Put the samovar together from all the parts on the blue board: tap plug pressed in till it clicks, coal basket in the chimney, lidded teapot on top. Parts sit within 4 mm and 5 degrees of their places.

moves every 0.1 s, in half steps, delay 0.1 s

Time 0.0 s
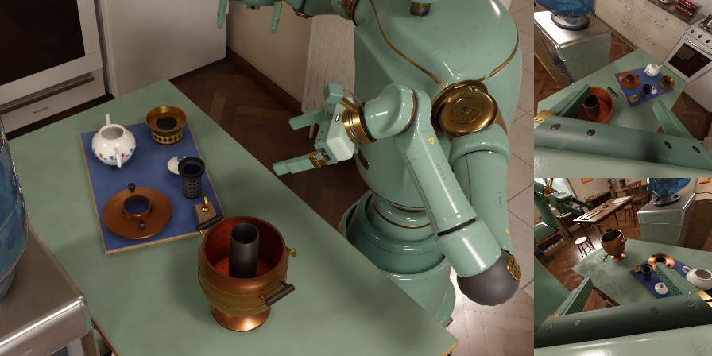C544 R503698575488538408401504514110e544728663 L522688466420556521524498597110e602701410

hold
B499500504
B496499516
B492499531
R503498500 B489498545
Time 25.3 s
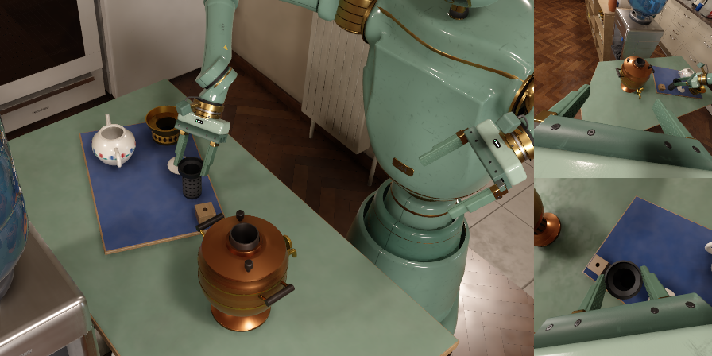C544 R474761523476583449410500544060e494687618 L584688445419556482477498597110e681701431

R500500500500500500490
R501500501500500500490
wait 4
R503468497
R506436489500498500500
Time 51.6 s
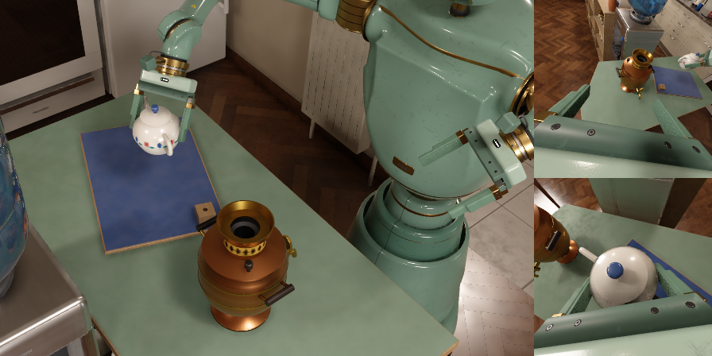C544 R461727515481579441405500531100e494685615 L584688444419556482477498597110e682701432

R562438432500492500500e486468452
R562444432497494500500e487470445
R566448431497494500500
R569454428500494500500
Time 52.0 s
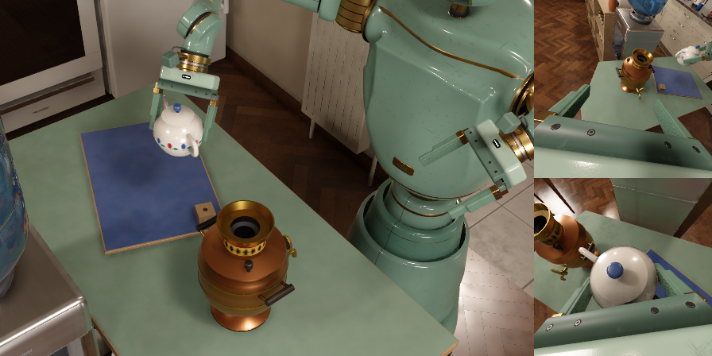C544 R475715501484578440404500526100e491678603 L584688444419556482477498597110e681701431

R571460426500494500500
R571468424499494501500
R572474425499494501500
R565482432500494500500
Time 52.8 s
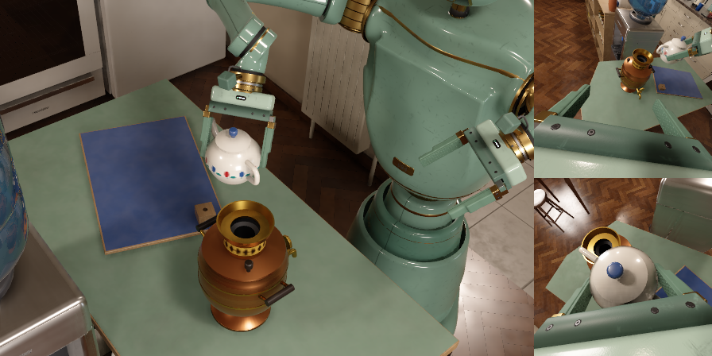C544 R500706474488579440402500520100e492670577 L584688444419556482477498597110e681701431

hold
hold
hold
hold
R507498473
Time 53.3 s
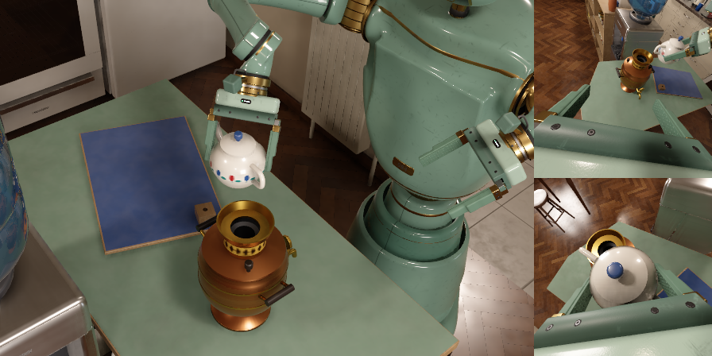C544 R502706472488578439402500519100e492670575 L584688444419556482477498597110e681701431

R511498443
R513500425
R514498421
R514498426
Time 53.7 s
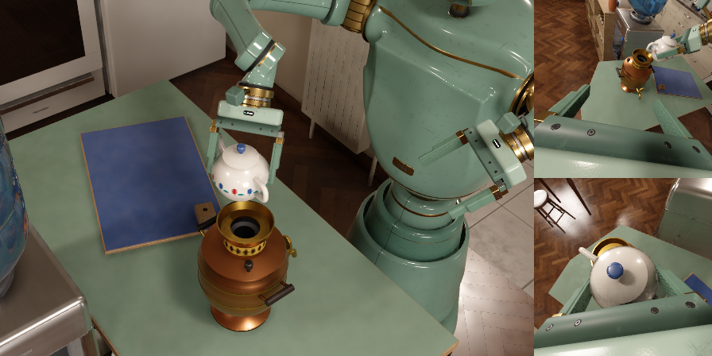C544 R504707459488579440402500519100e496670561 L584688444419556482477498597110e681701431

R513500436
R508508458
R506516477
R503522492
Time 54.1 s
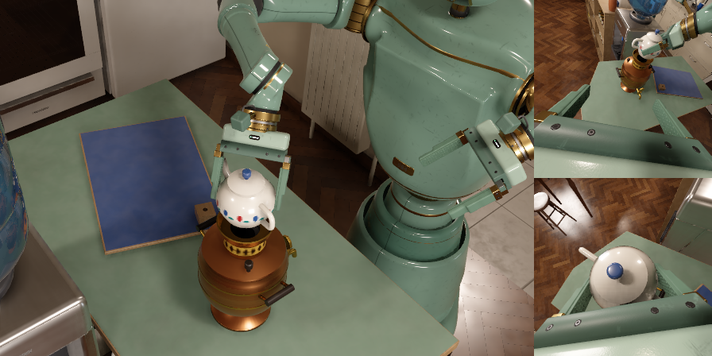C544 R506708448488579440402500519100e500671552 L584688444419556482477498597110e681701431

R501524499
R501524501
R500522503500500500510
hold
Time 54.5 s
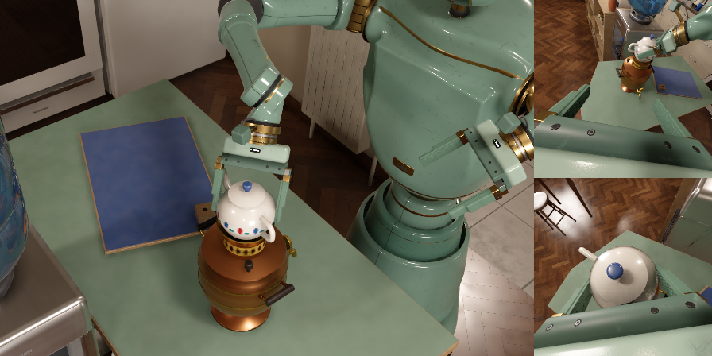C544 R506713447488579439402500519100e500674551 L584688444419556482477498597110e681701431

R501502501
hold
hold
hold
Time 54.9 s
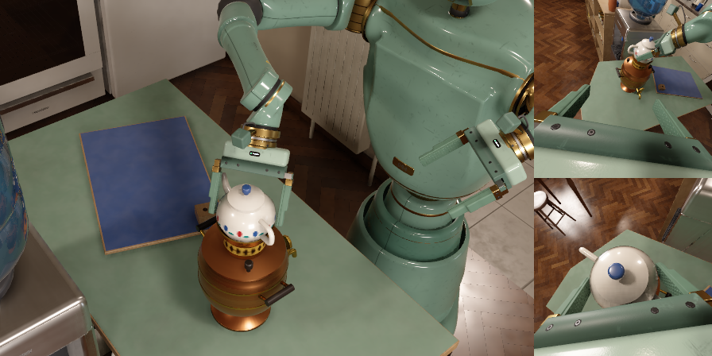C544 R506715447488578439402500519110e500675551 L584688444419556482477498597110e681701431

hold
R501470501
R501440504
R506422517
R511422537
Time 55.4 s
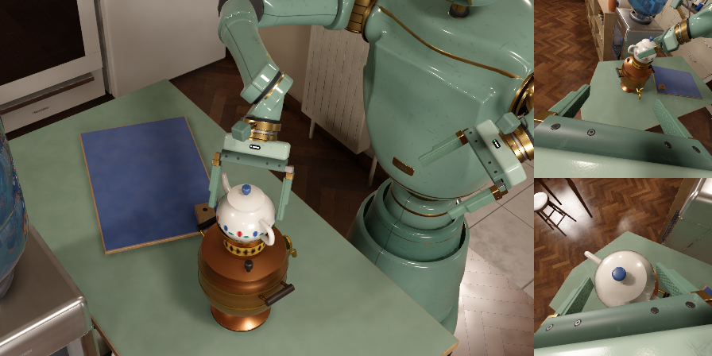C544 R506709447488578439402500519110e500671552 L584688444419556482477498597110e681701431

R521444564
R528470588
R531484599
R531484596
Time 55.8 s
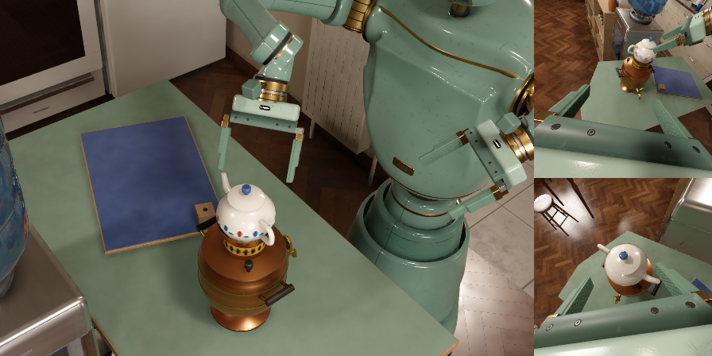C544 R511696462488578439402499519110e496664566 L584688444419556482478498597110e681701431

R528486588
R526490574
R517494554e497490542
R510496535
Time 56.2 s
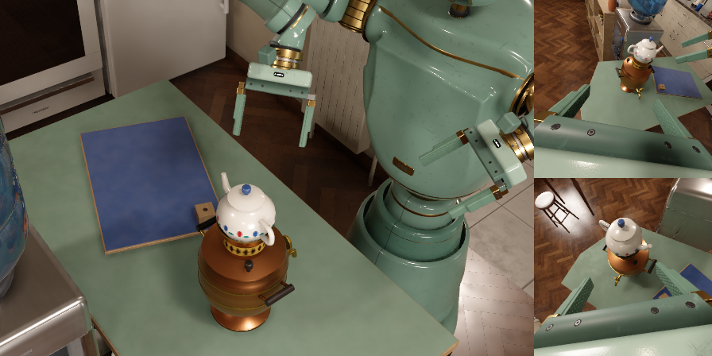C544 R516694478488578439402499519110e494663577 L584688445419556482478498597110e681701431

R507498518
hold
hold
hold
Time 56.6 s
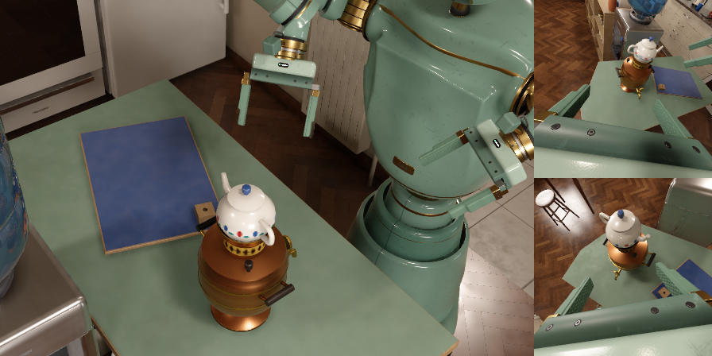C544 R518694483488578439402500519110e494662581 L584688444419556482477498597110e682701432

hold
hold
hold
hold
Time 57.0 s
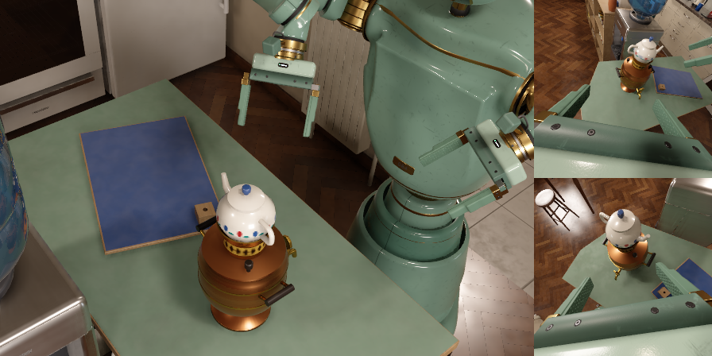C544 R518694483488578439402500519110e494661581 L584688445419556482477498597110e682701432

hold
hold
hold
hold
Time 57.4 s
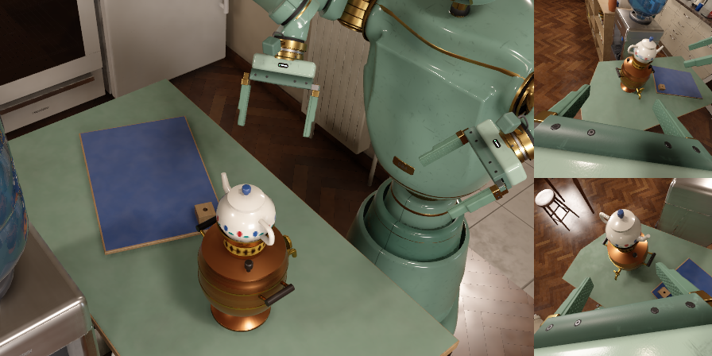C544 R518694483488578439402500519110e494661581 L584688444419556482477498597110e682701432

done
